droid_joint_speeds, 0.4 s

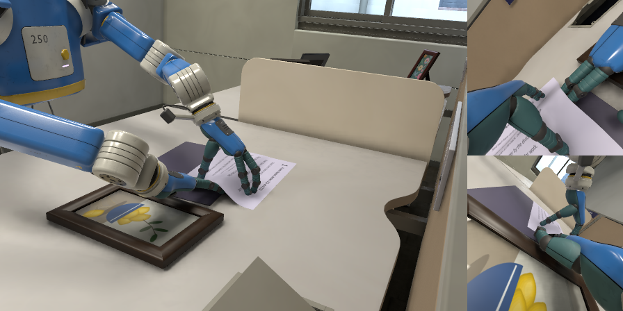R joints 49 55 -54 63 123 -56 -74, 649 -252 725, 7 19 -98, 36 91 21, 49, tips 72 84 73, 27 143 97, 4 153 102. L joints 70 2 -52 52 28 -72 55, 684 -122 764, -3 1 -100, -100 6 3, 96, tips 16 8 124, 22 -107 124, 4 -114 124. Torso joints 483. Base. Camera 967 -898 1135, -30 89 -35, 94 35 7

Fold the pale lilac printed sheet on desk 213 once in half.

[0.00, 0.00, 0.00, 0.01, 0.00, 0.00, 0.01, 0.49, -0.002, 0.000, 0.000, 0.000, 0.000, 0.000, 0.000, 0.000, 0.000, 0.01, 0.08, 0.04, 0.15, 0.03, -0.10, -0.01, 0.00, -0.003, 0.018, -0.007, -0.003, 0.009, 0.002, 0.000, 0.013, 0.001, 0.000, 0.000, 0.000, 0.000]
